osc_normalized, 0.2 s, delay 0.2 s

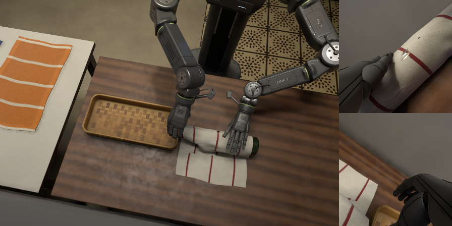R 712 0 137, 3 5 -100, 100 -1 3, 56, tips 12 5 105, 18 74 105, 3 73 105, -11 74 102, -23 75 92. L 637 190 22, 46 1 -89, -89 -2 -46, 24, tips 47 -88 61, 23 -120 81, 4 -128 86, -15 -122 82, -34 -104 71. Base. Camera 1012 49 973, -37 -12 -92, -36 93 2

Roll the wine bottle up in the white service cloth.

[0.000, -0.002, 0.000, 0.000, 0.000, 0.000, -0.39, 0.000, 0.000, 0.000, 0.000, 0.000, 0.000, 0.000, 0.000, 0.000, 0.000, 0.000, 0.000, 0.000, 0.000, 0.000, 0.216, 0.038, 0.005, 0.000, 0.000, 0.000, 0.40, 0.000, 0.000, 0.000, 0.000, 0.000, 0.000, 0.000, 0.000, 0.000, 0.000, -0.001, -0.008, 0.003, 0.000, 0.009, 0.000, 0.000, 0.000]
